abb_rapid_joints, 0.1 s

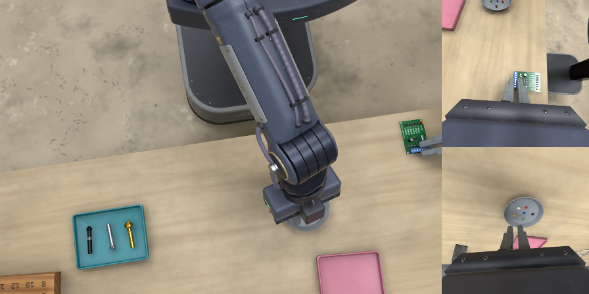R joints -31 44 -17 80 -12 41 8, 610 -47 51, 38 11 -92, -27 96 0, 10. L joints 5 36 -12 82 23 68 65, 524 220 22, 0 -56 -83, -100 1 0, 7. Torso joints 421. Camera 592 -191 777, -17 3 -99, 15 99 1
T_ROB_R: MoveAbsJ [-30.6,43.6,-17.1,79.9,-11.8,40.8,8.3], vmax, fine, tool0;
T_ROB_R: g_MoveTo 9.7;
T_ROB_L: MoveAbsJ [4.8,36.3,-12.5,81.9,22.7,68.0,64.8], vmax, fine, tool0;
T_ROB_L: g_MoveTo 6.5;
Set_torso [421.1];

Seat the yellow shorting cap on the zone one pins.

T_ROB_R: MoveAbsJ [-31.1,43.3,-17.7,83.5,-12.4,36.0,9.3], vmax, fine, tool0;
T_ROB_R: g_MoveTo 9.9;
T_ROB_L: MoveAbsJ [4.8,36.3,-12.5,82.0,22.7,67.8,64.8], vmax, fine, tool0;
T_ROB_L: g_MoveTo 0.0;
